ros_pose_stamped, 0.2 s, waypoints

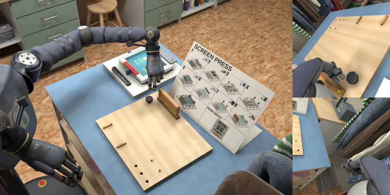R 362 -200 1200, 0 0 -100, 100 0 0, 96, tips 15 -12 123, 21 106 124, 4 106 125, -13 107 122, -28 104 102. L 528 433 953, 0 1 -100, -27 96 1, 55, tips 15 -12 124, 24 -82 125, 6 -82 125, -10 -40 66, -21 -39 60. Base. Camera 659 -585 1933, -10 68 -72, 99 15 0
right_pose: {position: {x: 0.3617, y: -0.2005, z: 1.1996}, orientation: {x: 0.707, y: 0.707, z: 0.000, w: 0.000}}
right_gripper: {position: 0.0960}
right_thumb: {thumb_x: 0.0149, thumb_y: -0.0121, thumb_z: 0.1231}
right_index: {index_x: 0.0211, index_y: 0.1057, index_z: 0.1242}
right_middle: {middle_x: 0.0040, middle_y: 0.1063, middle_z: 0.1253}
right_ring: {ring_x: -0.0125, ring_y: 0.1067, ring_z: 0.1216}
right_little: {little_x: -0.0281, little_y: 0.1044, little_z: 0.1022}
left_pose: {position: {x: 0.5282, y: 0.4332, z: 0.9530}, orientation: {x: -0.134, y: 0.991, z: 0.003, w: 0.001}}
left_gripper: {position: 0.0550}
left_thumb: {thumb_x: 0.0155, thumb_y: -0.0117, thumb_z: 0.1241}
left_index: {index_x: 0.0237, index_y: -0.0817, index_z: 0.1253}
left_middle: {middle_x: 0.0063, middle_y: -0.0819, middle_z: 0.1249}
left_ring: {ring_x: -0.0097, ring_y: -0.0400, ring_z: 0.0659}
left_little: {little_x: -0.0210, little_y: -0.0387, little_z: 0.0597}
base: {forward: 0.0000, left: 0.0000, turn_left: 0.000}

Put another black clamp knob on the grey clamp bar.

right_pose: {position: {x: 0.3618, y: -0.2006, z: 1.1993}, orientation: {x: 0.707, y: 0.707, z: 0.000, w: 0.000}}
right_thumb: {thumb_x: 0.0149, thumb_y: -0.0120, thumb_z: 0.1231}
left_pose: {position: {x: 0.5307, y: 0.3960, z: 0.9381}, orientation: {x: -0.013, y: 1.000, z: -0.002, w: 0.000}}
left_gripper: {position: 0.0553}
left_thumb: {thumb_x: 0.0153, thumb_y: -0.0119, thumb_z: 0.1241}
left_index: {index_x: 0.0236, index_y: -0.0819, index_z: 0.1253}
left_middle: {middle_x: 0.0063, middle_y: -0.0821, middle_z: 0.1248}
left_ring: {ring_x: -0.0098, ring_y: -0.0400, ring_z: 0.0659}
left_little: {little_x: -0.0207, little_y: -0.0387, little_z: 0.0597}
